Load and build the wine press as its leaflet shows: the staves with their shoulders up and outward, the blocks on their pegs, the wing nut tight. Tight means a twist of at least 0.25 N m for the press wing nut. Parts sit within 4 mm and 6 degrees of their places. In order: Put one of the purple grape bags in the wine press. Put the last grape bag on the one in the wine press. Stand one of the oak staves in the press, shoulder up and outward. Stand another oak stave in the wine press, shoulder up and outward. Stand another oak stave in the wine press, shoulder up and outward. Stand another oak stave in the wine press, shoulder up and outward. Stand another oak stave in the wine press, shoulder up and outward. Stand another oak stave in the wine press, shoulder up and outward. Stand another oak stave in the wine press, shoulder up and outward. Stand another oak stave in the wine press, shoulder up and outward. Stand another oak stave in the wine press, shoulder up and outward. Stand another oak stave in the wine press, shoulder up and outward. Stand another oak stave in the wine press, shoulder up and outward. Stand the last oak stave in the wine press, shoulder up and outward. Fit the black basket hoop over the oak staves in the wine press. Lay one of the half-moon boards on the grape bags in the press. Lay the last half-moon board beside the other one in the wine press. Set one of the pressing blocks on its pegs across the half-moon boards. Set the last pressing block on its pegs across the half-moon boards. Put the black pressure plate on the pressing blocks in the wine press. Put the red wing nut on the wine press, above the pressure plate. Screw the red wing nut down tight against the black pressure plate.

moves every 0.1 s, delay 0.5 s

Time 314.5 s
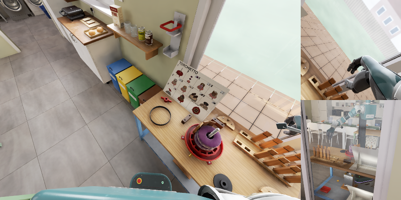C553 R663633299528596509558476578025t515527624i524567625m507567626r490540566l479539560e598601203

R497496490498503506500
R498497494499502503500
R499498497
hold
hold
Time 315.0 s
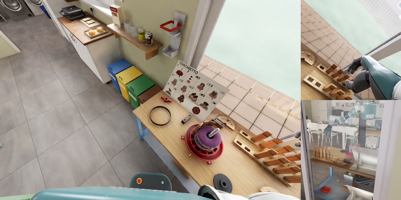C553 R663631285506600501573495568025t515527624i524567625m507567626r490540566l479539560e599598199

hold
hold
hold
R499499501
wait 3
R499504500500500501500
R499510500
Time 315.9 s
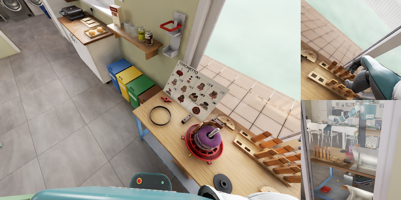C553 R662630282500600499575500566025t515527624i524567625m507567626r490540566l479539560e599596198

R499521500
R498531500
R499541500
R499546501
R499544500
R498537500
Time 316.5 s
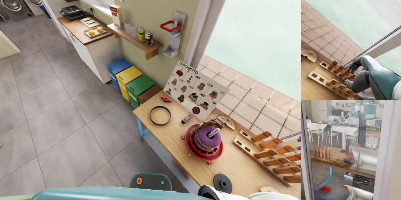C553 R663631282499600499575501566025t515527624i524567625m507567626r490540566l479539560e599597198

R499525500
R499515500
R499507500
hold
hold
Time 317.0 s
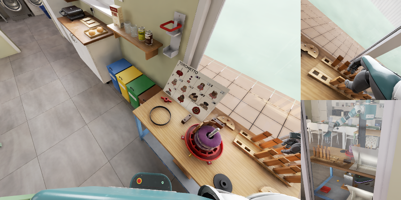C553 R663652282499600499575501566025t515527624i524567625m507567626r490540566l479539560e595603200

hold
R499502499500501500500t500504500i499496500m499494499
R499507498
R499514498501501501500i500496500m500495500
R499518499t499503500i500496500m500496500
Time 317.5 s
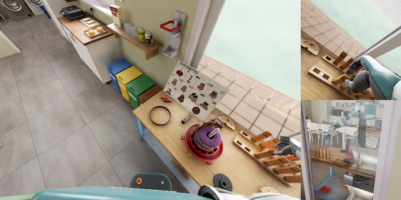C553 R663660282499600499575501566025t515527624i524567625m507567626r490540566l479539560e594606201

R499516499t499503500i500496500m500496500
R499511500t500503500i500496500m500495500
Rt500504500i500496500m500496500
R499501500t500504500i500496500m500496500
Rt500499500i500495500m500499500
Ri500495500m500501500
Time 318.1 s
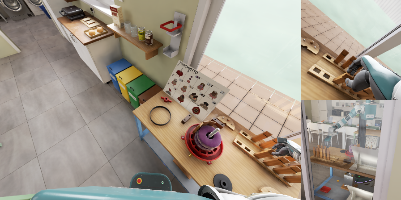C553 R663665282498600500576501565015t515531624i524562625m506561625r490540566l479539560e593607202

Rt500505499i500499499m500498499r500500499l500500499
Rt501511497i499499499m500496498r500500497l500500498
Rt501513497m500495498l501500497
Rt501510497i499496498r500500497
Rr500500497l501501497
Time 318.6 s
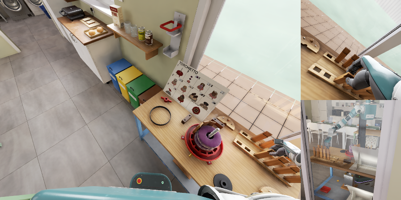C553 R663668282498600500576501565007t515534625i524556626m506556625r490540566l479539560e592608203

Rr500500497
Rr500500497l500500498
Rm499495498r500500497l500500498
hold
Rt501508498r500501497l500501498
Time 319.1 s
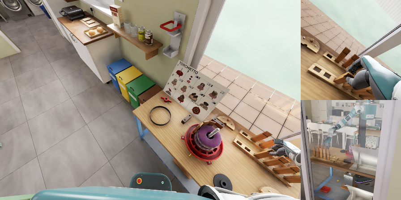C553 R663668282498600500576501565005t515536624i524557625m507556625r490540563l479539557e592608203

R498498500
R499497500
R499496499i499496499r499501499l500501499
R499494499
R498490500
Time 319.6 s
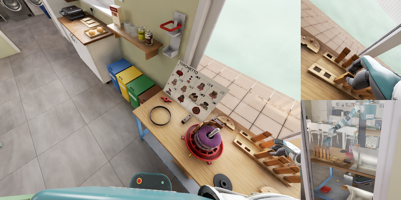C553 R663668282498600500576501565005t515536624i524556625m506556625r491540559l479540553e592608203

R499485500r500501499l500501499
R499475500500497499500e509488494
R498466500500491499500
R496461501501478498500
R494463502501465498500
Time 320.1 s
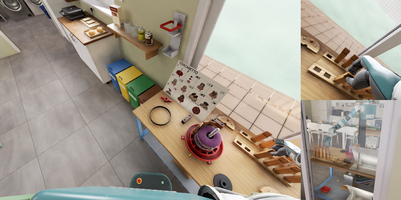C553 R663667281498600500576501565005t515536624i524556625m506555625r490542557l479541551e592608202

R488472506502458498500
R481482511503457498500
R474490516503457498500
R469495519503457498500
R467498521504456499500
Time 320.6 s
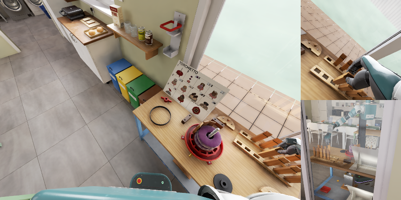C553 R662653282500600501566500575005t515536624i524556625m506555625r490542556l478542551e596601198

R466500520504456500500
R467499520503456500500t500509497r500501500
R467499520503457501500
R467499521503457502500
R467499520503457502500
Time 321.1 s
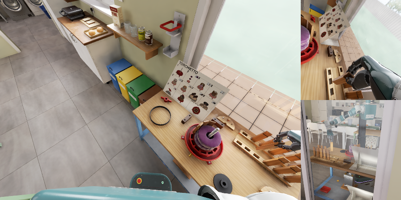C553 R653645288502600506496494600005t515536624i524556625m506555625r490542556l478542551e602593200

R468499520503457502500
R468499519502457503500
R468499520502457503500
R468498520501457503500
R468498519501460503500e489501558
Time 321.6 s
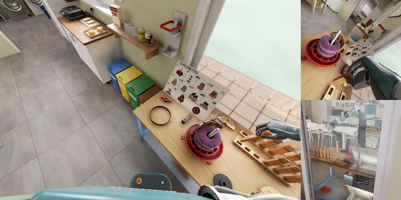C553 R635645299495599511427488568005t515536624i524556625m506555625r490543556l478542551e609592216

R470498519501463503500e490493552
R472500516500466503500e492485546
R473503513500468502500e494481542
R476506508500474502500e494482533
R481509502499484501500e495490520
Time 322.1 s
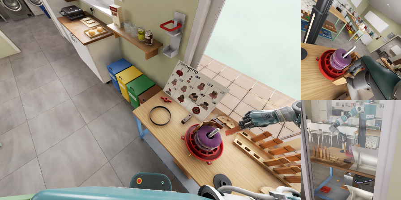C554 R619645310482598507402482497005t515536624i524556625m506555625r490543556l478542551e610591243

R488509498499492500500
R494505496500497500500
hold
hold
hold
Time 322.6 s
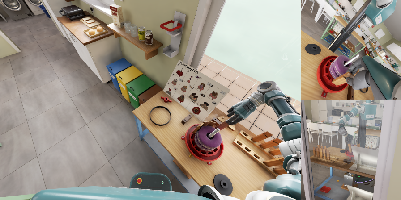C554 R605646318476597495422478442005t515536624i524556625m506556625r490543556l478542551e607585264

hold
hold
R498499498
hold
hold
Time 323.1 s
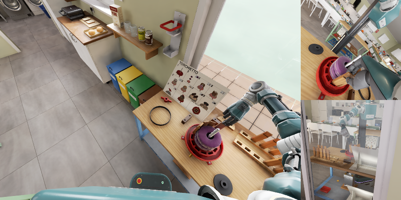C554 R603648317477597493426477437005t515536624i524556625m506556625r490543556l478542551e606584266

hold
R498500499501499500500
R497502498502496500500
R497503497503495500500
R498503497
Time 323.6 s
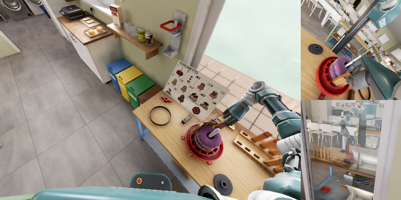C554 R602649317477597493426477437005t515536624i524556625m506556625r490543556l478542551e606584266

R499502498
hold
R498501499
R499502499
R499502498
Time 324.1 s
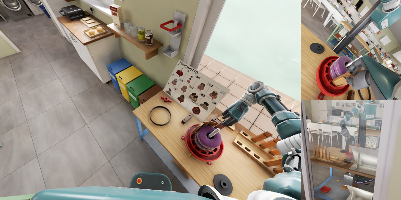C554 R602650317477597494429479433005t515536624i524556625m506556625r490543556l478542551e606585265

R499501498
R498501498
R498502499
R499499499t499508498
hold
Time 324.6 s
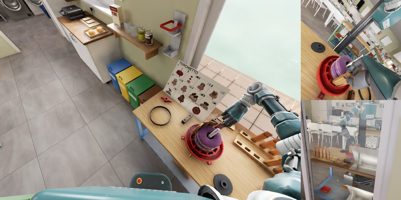C554 R602651317477597495429479433005t515536624i524556625m506556625r490543556l478542551e606585266

hold
R498499498
hold
hold
R500498499
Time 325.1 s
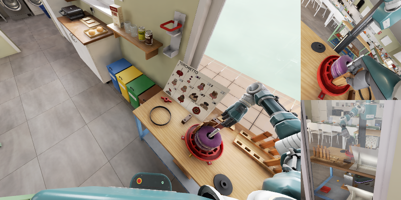C554 R602651317477597495429479433005t515536624i524556625m506555625r490543556l478542551e606585266

R502498499
R504498498
R504499498
R503499497500500499500
R499499497501500498500
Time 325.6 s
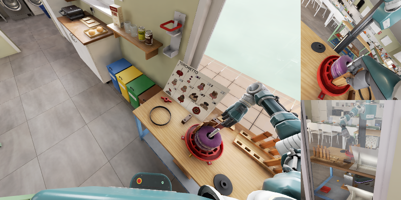C554 R602651317477597495429479433005t514536624i524556625m506555625r490543556l478542551e606585266

R494500497501499495500
R490500497501499493500t501509497m500494497
R486501497502499492500
R486501497502500492500
R486502497502500492500
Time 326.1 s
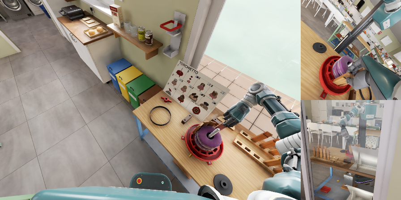C554 R604651316477597494429480433005t514536624i524556625m506556625r490543556l478542551e606585266

R486503497501500493500
R488503498501500494500
R491503498501500496500
R495501498
hold
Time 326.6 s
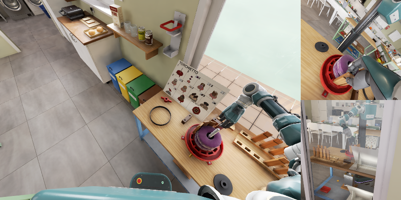C554 R600652316490599497428490431005t515536624i524556625m506555625r490543556l478542551e609584261

hold
R498503499
R498506499500500499500
R498506499
hold
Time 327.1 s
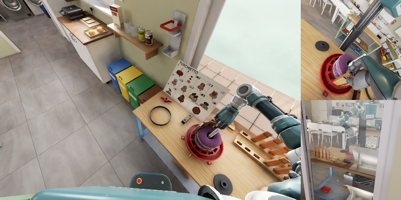C554 R596654315498600498428497431005t515536624i524556625m506555625r490543556l478542551e610584259

hold
hold
hold
R499500499t500507498i500497499m500496498
R499501499t500502500i500499500m500499500
R498500499t500499500i500501500m500501500
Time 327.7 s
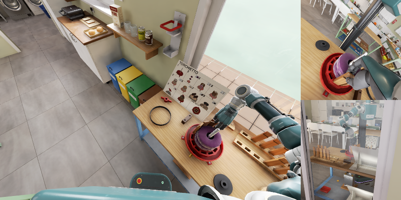C554 R596656315498600498428497431005t515536624i524556625m506555625r490543556l478542551e609585259

R498497499t500499500i500501500m500501500
R499491499t500498500i500502500m500502500
R500484499t500498500i500503500m500502500
R503473498500505500500t500495500i500506500m500507500r500499501l500499501
R509467497500513500500t500494500i500508500m500509500r500499502
R520477496501526500500r500498506l501498505
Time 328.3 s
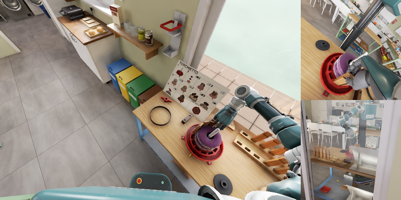C554 R595656315498600498428497431007t515534625i524557625m507556625r490543556l478542551e609585259

R529494495501537500500r500499504l500499504
R535504494500542500500r500499507l501499506
R536505495500544500500r500499505e510485474
R534505495500544500500r500499503l501499503e510482475
R534504495500544499500r500500501
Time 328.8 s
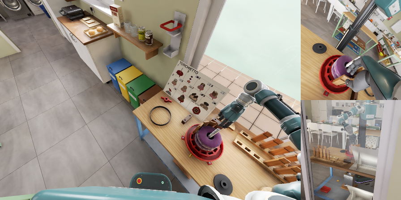C554 R599645315498600498420498441021t515528625i524564625m507565625r490542557l478541552e612581256

R534505495501543499500r500500501l500500501
R535505495501543499500
R534505494501543499500
R534504495500544499500
R534505495500544500500
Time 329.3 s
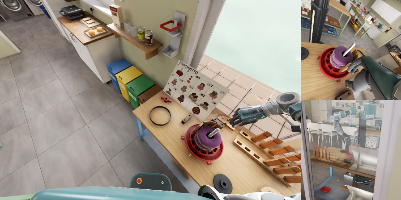C554 R616647313497600499401498513024t515527625i524566625m507567625r490540565l479539559e617573243

R534505495501544500500
R534505495500544499500
R533505495500542499500
R529505495500537499500
R524505495500532499500
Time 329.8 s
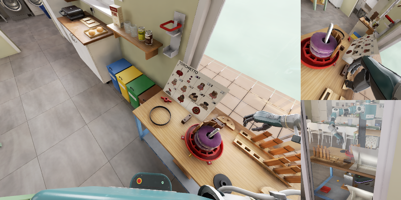C554 R635650311498600500439499579024t515527625i524566625m507567625r490540566l479539559e620561232

R521504496500529499500
R518503497500525500500
R515502497500521500500
R514502498500520500500
R514502498500520500500
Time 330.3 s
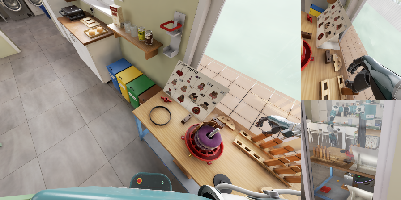C554 R653652308499600500507500600024t515527625i524566625m507567625r490540566l479539559e621552229

R515502498499521500500
R518503497499524499500
R519505497500526499500
R513509497501519499500
R505512498500509499500
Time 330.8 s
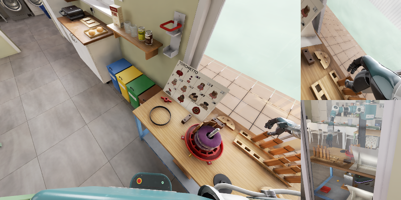C554 R662654307499600500547500588024t515527625i524566625m507567625r490540566l479539559e621553229

R500510498500503500500
hold
hold
hold
hold
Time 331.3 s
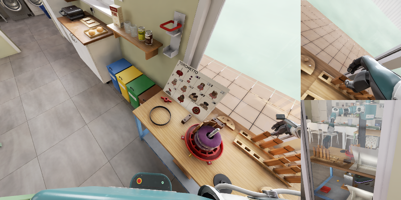C554 R671658306499600500575501566024t515527625i524566625m507567625r490540566l479539559e620560230

R497502499t500504500i500498500m500497500
R497507500t500506500i500495500m500495500e499509505
R497514500500501499500t500506500i500495500m500495500
R497517500t500506500i500495500m500494500
R496517498t500505500i500495500m500494500
R498510498t500506500i500495500m500494500
